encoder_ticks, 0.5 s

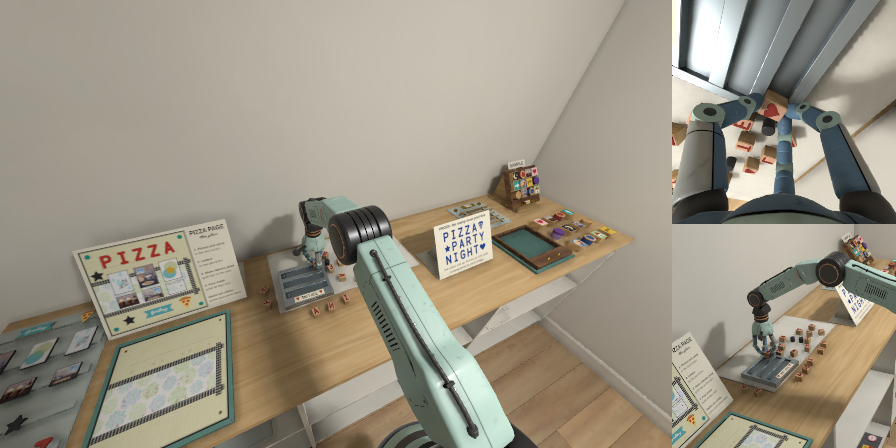R joints -1 59 56 0 59 3, 663 18 53, 1 1 -100, 100 -3 1, 19, tips 0 -34 147, 7 6 147, -8 6 147. Torso joints 311. Base. Camera 49 177 736, 73 -30 -62, -38 -93 0
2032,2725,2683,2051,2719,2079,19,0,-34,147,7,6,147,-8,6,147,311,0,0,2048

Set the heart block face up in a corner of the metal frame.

2034,2732,2682,2051,2713,2077,4,0,-25,145,6,0,145,-6,1,145,311,0,0,2048
